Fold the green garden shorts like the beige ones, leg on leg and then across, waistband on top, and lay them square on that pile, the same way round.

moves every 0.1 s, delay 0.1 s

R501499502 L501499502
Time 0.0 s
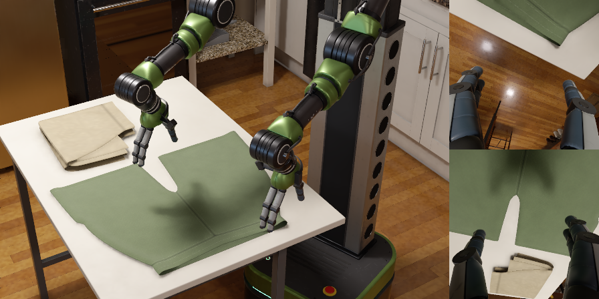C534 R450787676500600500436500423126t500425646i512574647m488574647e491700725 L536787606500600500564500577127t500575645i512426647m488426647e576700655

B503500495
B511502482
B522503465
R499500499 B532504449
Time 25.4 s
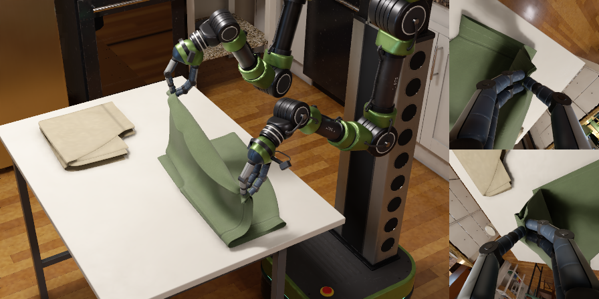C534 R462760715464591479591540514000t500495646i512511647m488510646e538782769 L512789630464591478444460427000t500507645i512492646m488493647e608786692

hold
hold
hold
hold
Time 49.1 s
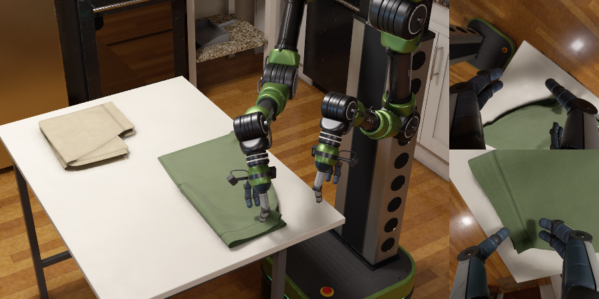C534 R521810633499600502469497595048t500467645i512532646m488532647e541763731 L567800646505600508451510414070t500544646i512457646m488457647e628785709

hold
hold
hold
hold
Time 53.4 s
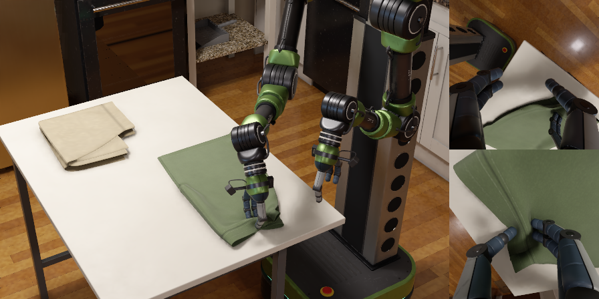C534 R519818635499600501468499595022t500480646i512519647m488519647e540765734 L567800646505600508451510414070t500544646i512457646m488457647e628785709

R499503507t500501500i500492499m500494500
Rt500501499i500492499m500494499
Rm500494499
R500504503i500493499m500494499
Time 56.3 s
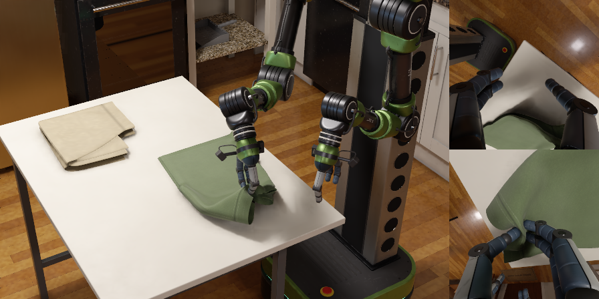C534 R515796644506599490468511594003t500486643i512507645m488506646e538770741 L567800646505600508451510414070t500544646i512457646m488457647e628785709

R494483512497500498500
R496488508
hold
R500497502
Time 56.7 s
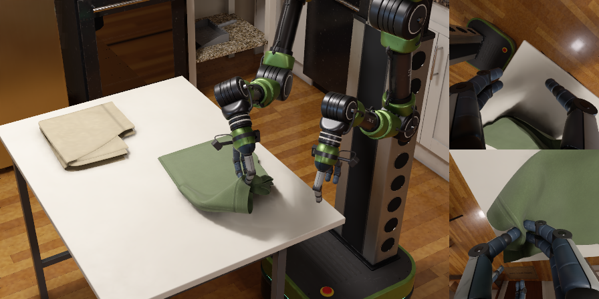C534 R513791647508599487469515594003t500486643i512507645m488506646e537771744 L567800646505600508451510414070t500544646i512457646m488457647e628785709

hold
hold
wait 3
R498493504499500499500
R496487507497500499500
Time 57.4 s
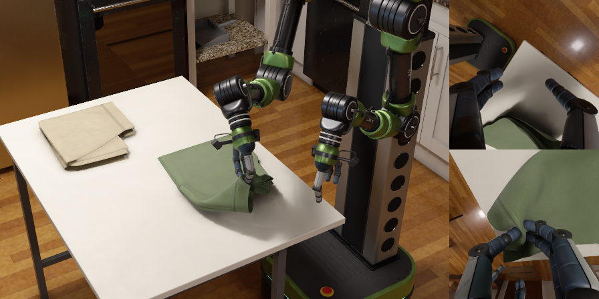C534 R513791647508599487469515594003t500486643i512507645m488506646e537771744 L567800646505600508451510414070t500544646i512457646m488457647e628785709

R494481510496500498500
R494479513496500498500
R493477515496500498500
R492477517496500498500
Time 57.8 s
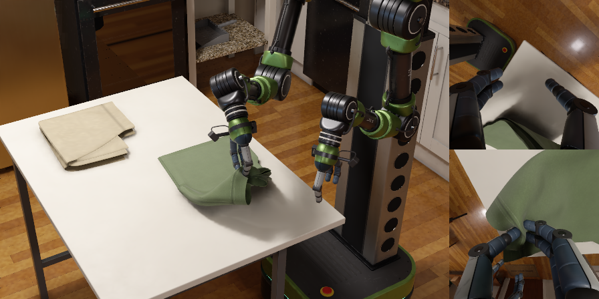C534 R511786649510598484469519593003t500486643i512507645m488506646e536771745 L567800646505600508451510414070t500544646i512457646m488457647e628785709

R490476519496500498500
R489476521496500497500
R487475523496500497500
R486476525495500497500
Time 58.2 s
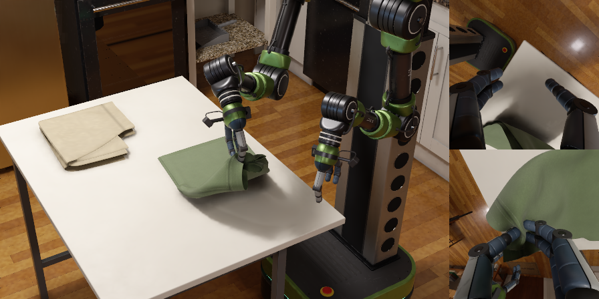C534 R508778656512597479470524592003t500486643i512507645m488506646e534772747 L567800646505600508451510414070t500544646i512457646m488457647e628785709

R485477527495500497500
R485478528495500497500
R485480529495500497500
R484481530495500497500
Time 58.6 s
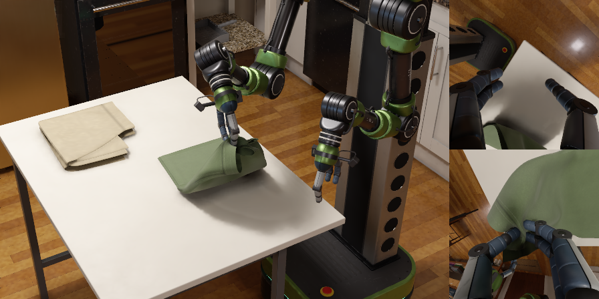C534 R503772663515595474471529591003t500486643i512507645m488506646e531773751 L567800646505600508451510414070t500544646i512457646m488457647e628785709

R483484530495500497500
R483486530495500497500
R484489529495500497500
R485490529496500497500
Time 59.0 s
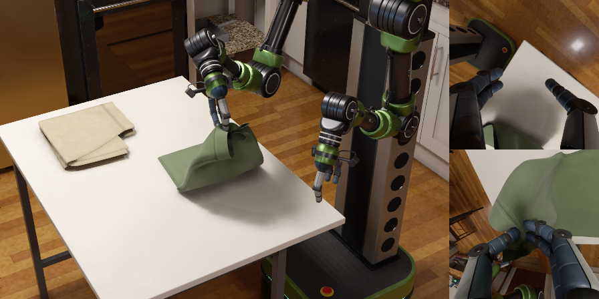C534 R497766673519593468472536589003t500486643i512506645m488506645e528774756 L567800646505600508451510414070t500544646i512457646m488457647e628785709

R486492527496500498500
R487494525497500498500
R488496522497500498500
R489497519497500498500
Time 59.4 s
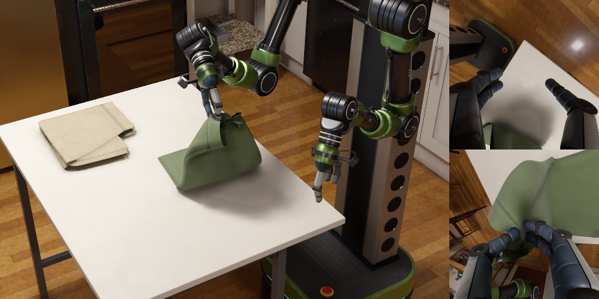C534 R493764681521591464473541587003t500486643i512506645m488505645e526775761 L567800646505600508451510414070t500544646i512457646m488457647e628785709

R493497513
R497498508
hold
hold
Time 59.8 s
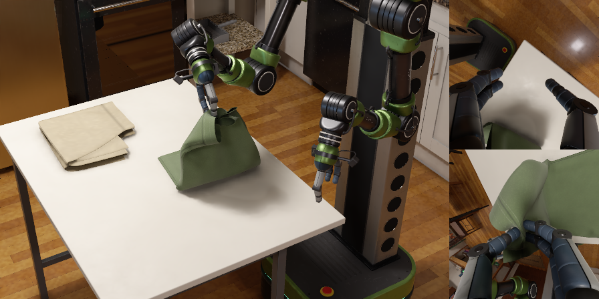C534 R490763685523590462474543586003t500486643i512506645m488505645e525776763 L567800646505600508451510414070t500544646i512457646m488457647e628785709

hold
hold
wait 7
R499502504499499500500
R497504507498499500500
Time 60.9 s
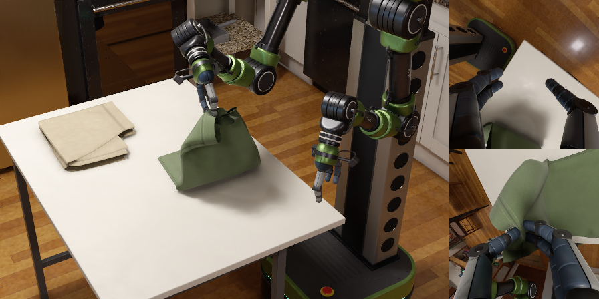C534 R490763686523590462474543586003t500486643i512506645m488505645e525776764 L567800646505600508451510414070t500544646i512457646m488457647e628785709

R495507510497499499500
R494508512496500498500
R493509514496500498500
R493510514496500498500
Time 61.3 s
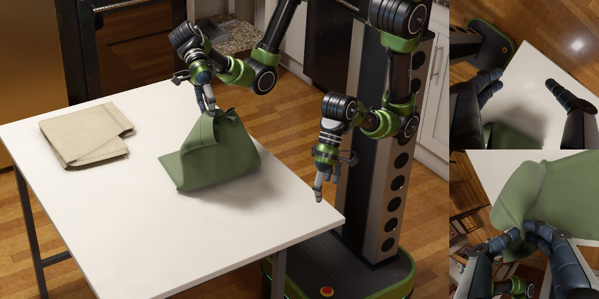C534 R488765688524588459473546585003t500486643i512506645m488505645e525777766 L567800646505600508451510414070t500544646i512457646m488457647e628785709

R492511515495500498500
R492512516495500497500
R491513517495500497500
R491514517495500497500
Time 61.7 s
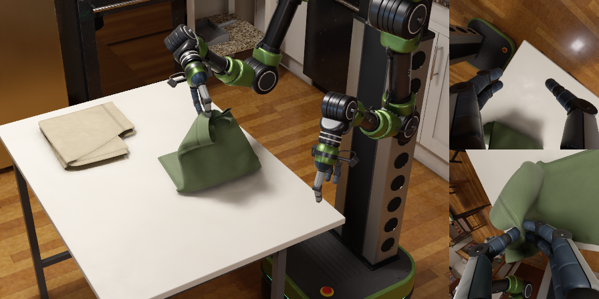C534 R486769692526586455474551582003t500486643i512506645m488505645e527779770 L567800646505600508451510414070t500544646i512457646m488457647e628785709

R491515517495500497500
R491515518495500497500
R491516518494500497500
R490517519494500497500
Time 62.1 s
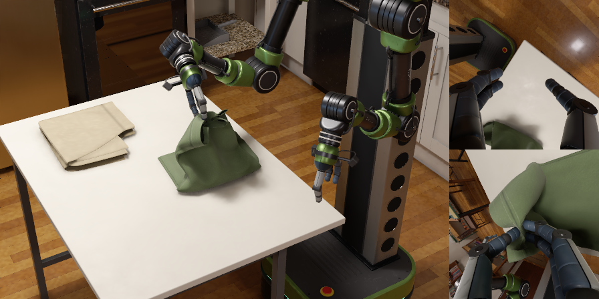C534 R483774698529582450477557579003t500486643i512506645m488505645e528780775 L567800646505600508451510414070t500544646i512457646m488457647e628785709

R490518519494500497500
R490518519495500497500
R490519519495500497500
R490519519495500497500
